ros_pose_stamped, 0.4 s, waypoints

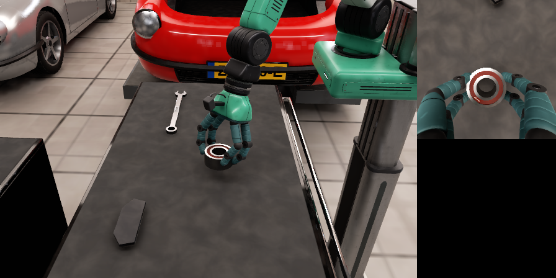R 461 397 1005, 22 25 -94, 74 -67 0, 49, tips 19 -33 146, 18 33 146, -18 33 147, -18 -34 146. Camera 458 1087 1483, 3 -84 -54, -100 -4 1
pose: {position: {x: 0.4609, y: 0.3971, z: 1.0047}, orientation: {x: -0.901, y: -0.399, z: -0.153, w: 0.069}}
gripper: {position: 0.0494}
thumb: {thumb_x: 0.0194, thumb_y: -0.0325, thumb_z: 0.1459}
index: {index_x: 0.0184, index_y: 0.0329, index_z: 0.1463}
middle: {middle_x: -0.0184, middle_y: 0.0329, middle_z: 0.1466}
ring: {ring_x: -0.0184, ring_y: -0.0338, ring_z: 0.1460}

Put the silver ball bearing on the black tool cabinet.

pose: {position: {x: 0.4173, y: 0.4306, z: 0.9823}, orientation: {x: -0.892, y: -0.419, z: -0.152, w: 0.073}}
gripper: {position: 0.0347}
thumb: {thumb_x: 0.0186, thumb_y: 0.0033, thumb_z: 0.1312}
index: {index_x: 0.0184, index_y: -0.0156, index_z: 0.1229}
middle: {middle_x: -0.0179, middle_y: -0.0162, middle_z: 0.1221}
ring: {ring_x: -0.0184, ring_y: 0.0152, ring_z: 0.1226}
